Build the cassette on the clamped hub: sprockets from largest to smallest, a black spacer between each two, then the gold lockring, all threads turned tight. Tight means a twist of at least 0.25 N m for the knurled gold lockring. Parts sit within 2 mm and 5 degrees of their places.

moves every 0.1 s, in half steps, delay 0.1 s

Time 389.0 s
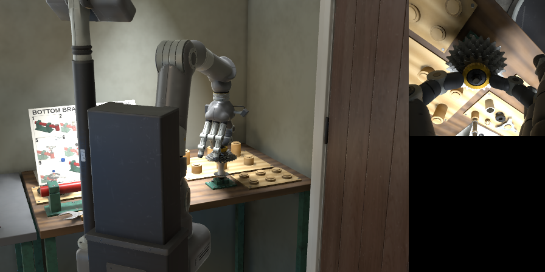C515 R517633705500600500451500413037t500468659i530597676m500528660r470598675e483541615

R502502499500486500500t500499500m500501500r500501500
R502502499500472500500t500498500m500502500r500501500
R500502500500442500500t500496500m500504500
R500500500500416500500
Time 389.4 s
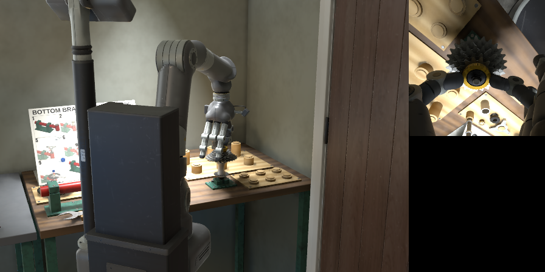C515 R517633705500600500462500408038t500468658i530597676m500529660r470599675e483541615

R500500500500404500500i500505497r500505497
R502500499500402500500i500515491r500514491
R500500500500402500500i500520487r500516490
R500500500500402500500i500516489r500516489
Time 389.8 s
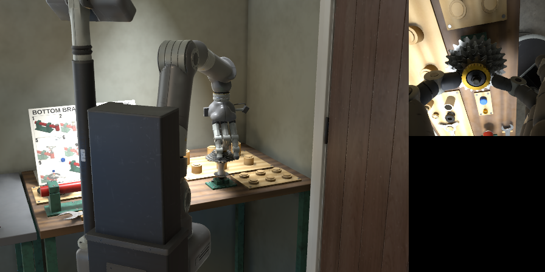C515 R517633705500600500529500404044t500465658i530602673m500532660r470604672e484541615

R500500500500402500500i500513490r500513490
R500500500500402500500i500509493r500509493
R500498500500402500500
R500500500500402500500r500503498
